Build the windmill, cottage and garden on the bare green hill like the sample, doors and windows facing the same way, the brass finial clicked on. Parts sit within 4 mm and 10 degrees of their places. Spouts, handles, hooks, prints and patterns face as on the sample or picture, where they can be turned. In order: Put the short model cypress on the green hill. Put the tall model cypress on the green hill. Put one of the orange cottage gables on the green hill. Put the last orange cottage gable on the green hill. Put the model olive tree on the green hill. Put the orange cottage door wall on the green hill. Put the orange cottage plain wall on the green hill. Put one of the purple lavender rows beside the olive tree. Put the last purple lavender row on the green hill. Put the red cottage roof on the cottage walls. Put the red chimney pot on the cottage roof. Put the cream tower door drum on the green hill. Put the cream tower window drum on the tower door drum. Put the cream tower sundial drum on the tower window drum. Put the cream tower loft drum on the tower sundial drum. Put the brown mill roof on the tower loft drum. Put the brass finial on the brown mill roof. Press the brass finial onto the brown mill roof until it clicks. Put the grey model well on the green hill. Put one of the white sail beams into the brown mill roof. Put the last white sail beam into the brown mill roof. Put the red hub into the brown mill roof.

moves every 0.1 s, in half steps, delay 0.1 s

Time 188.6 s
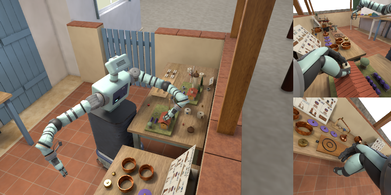C537 R365766424506600503564499423028t513519604i520559605m505559605e328747505 L523774542441577523535499594013t513478605i520452606m506453605e532752621

L499502501
L500504503
L500504503
L499504504
L499502504
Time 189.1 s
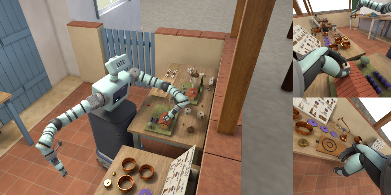C537 R365766424506600503564499423028t513519604i520559605m505559605e328747505 L523776542441578523535499594013t513478605i520452606m506453605e532753620

hold
L499498501
hold
hold
L499506504
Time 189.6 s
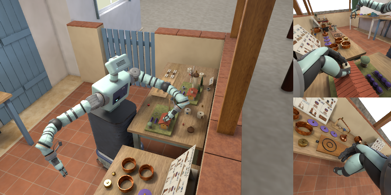C537 R365766424506600503564499423028t513519604i520559605m505559605e328747505 L523777542441578523535499594013t513478605i520452606m506453605e532754620

L499514504
L500514503
L499510501
L499504501
hold
